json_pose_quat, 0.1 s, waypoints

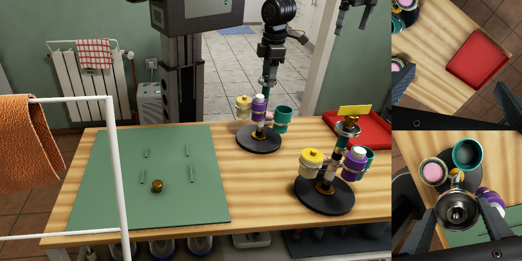R 497 4 253, 0 0 -100, 88 -47 0, 59. L 563 264 393, 0 0 -100, 0 100 0, 110. Base. Camera 1112 -619 647, -71 40 -58, 50 87 0
{"right": {"position": [0.497, 0.004, 0.253], "rotation": [0.001, 0.856, 0.517, 0.002], "gripper": 0.059}, "left": {"position": [0.563, 0.264, 0.393], "rotation": [0.000, 0.000, -1.000, 0.000], "gripper": 0.110}, "base": [0.000, 0.000, 0.000]}

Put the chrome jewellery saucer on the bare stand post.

{"right": {"position": [0.497, 0.004, 0.245], "rotation": [-0.002, 0.859, 0.511, 0.000], "gripper": 0.049}, "left": {"position": [0.562, 0.264, 0.393]}}
